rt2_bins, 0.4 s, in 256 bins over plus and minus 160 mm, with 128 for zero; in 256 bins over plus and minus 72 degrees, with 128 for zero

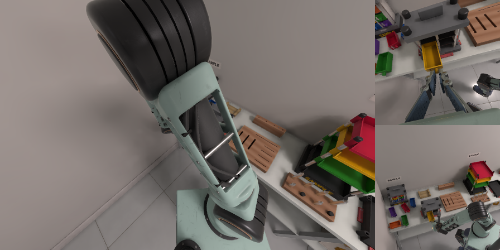R 418 64 55, 41 -43 -80, -73 -68 0, 11. Base. Camera -4 131 647, 63 -3 -78, -6 -100 0

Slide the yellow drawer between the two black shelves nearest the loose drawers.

0 156 98 128 128 128 128 255 128 128 128
